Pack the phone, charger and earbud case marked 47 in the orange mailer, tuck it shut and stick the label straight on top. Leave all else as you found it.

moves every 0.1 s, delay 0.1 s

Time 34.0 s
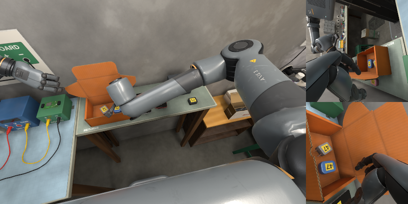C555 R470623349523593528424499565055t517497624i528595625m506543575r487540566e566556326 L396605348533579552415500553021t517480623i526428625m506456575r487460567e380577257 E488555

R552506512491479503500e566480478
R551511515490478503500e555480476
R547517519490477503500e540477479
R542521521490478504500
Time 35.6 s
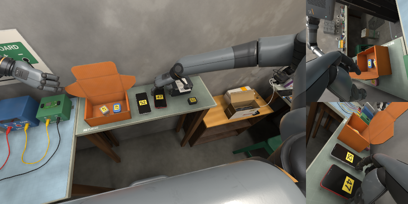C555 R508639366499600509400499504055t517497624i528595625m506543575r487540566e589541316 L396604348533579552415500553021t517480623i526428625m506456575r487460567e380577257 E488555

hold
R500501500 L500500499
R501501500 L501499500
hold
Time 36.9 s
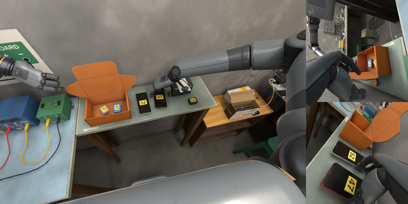C555 R507644366499600508400499503055t517497624i528595625m506543575r487540566e587545317 L396604348533579552415500553021t517480623i526428625m506456575r487460567e380577257 E488555

R501513500 L501500500
R501509500
hold
hold
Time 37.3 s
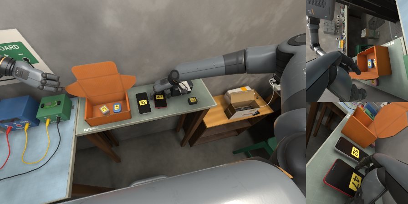C555 R507649367499600509400499503055t517497624i528595625m506543575r487540566e586549318 L396604348533579552415500553021t517480623i526428625m506456575r487460567e380577258 E488555

Ri500499500
R500500500t500505500i499493500
Rt500511500i499488500
Rt500511500i499488500
Rt500510500i500501500
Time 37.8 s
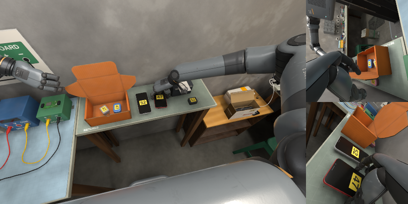C555 R507649367499600509400499503044t517505624i527587625m506543575r487540566e586549318 L396604348533579552415500553021t517480623i526428625m506456575r487460567e380577258 E488555

Rt501503500i500496500
Rt501511500i499485499m500500497r500500498
Rt501519499i498475497r500500497
Rt501523498i498475497m500500497r500500497
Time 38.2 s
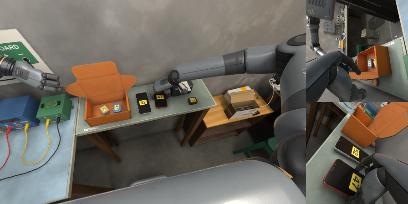C555 R507649367499600509400499503041t517507624i527585625m506544573r487540565e586549318 L396604348533579552415500553021t517480623i526428625m506456575r487460567e380577258 E488555

Rt502524498i498475497m500500497r500500497
Rm500500497r500500497
Rt504524498m500500497r500500497
R499500500i498476496m500500497r500500497
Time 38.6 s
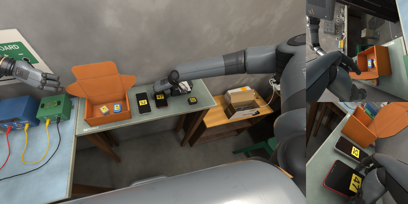C555 R507649367499600509400499503041t515507624i527584625m506544569r487540561e586549318 L396604348533579552415500553021t517480623i526428625m506456575r487460567e380577258 E488555

hold
R499491498t505525498m500500497r500501498e499490501
R498479497500502500500
R494476495500504500500
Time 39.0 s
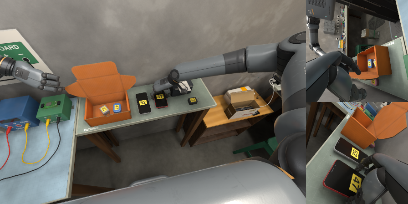C555 R507647366499600509400499503041t515506624i527584625m506544566r487541558e586547318 L396604348533579552415500553021t517480623i526428625m506456575r487460567e380577257 E488555

R492482492500506500500m500501498r500501499
R490487491501508499500
R489490489499508500500e489478503
R488491487498507501500e513510494
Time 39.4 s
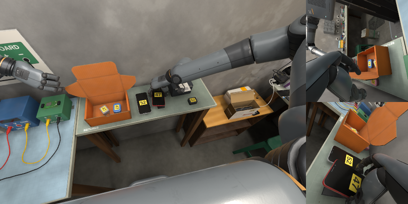C555 R503640363501600509401499513041t516506624i527584625m506545564r487542557e584536319 L396604348533579552415500553021t517480623i526428625m506456575r487460567e380577258 E488555

R489488487500511500500e530534486
R487483485502516500500e527535485
R482479483502518500500e517527489 Le500499500
R475476479501521500500
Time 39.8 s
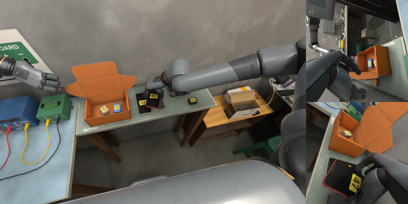C555 R497634356502600508405500531041t516506624i527584625m506545564r487542557e591544314 L396604348533579552415500553021t517480623i526428625m506456575r487460567e380577257 E488555

R467474475500524501500
R461475476501526501500 L498501499
R457479480501527501500
R453484485501527501500e450519524
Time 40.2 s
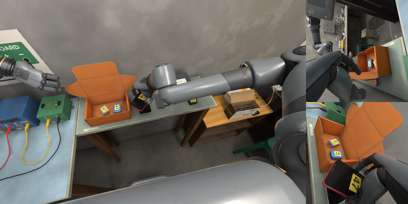C555 R483624346505600507422499562041t516506624i527584625m506545564r487542557e590554315 L396605348533579552415500553021t517480623i526428625m506456575r487460567e380577258 E489555

R450491490500527500500e438516524
R448498495500527500500e430516519
R448505498500527500500
R451511500500525500500
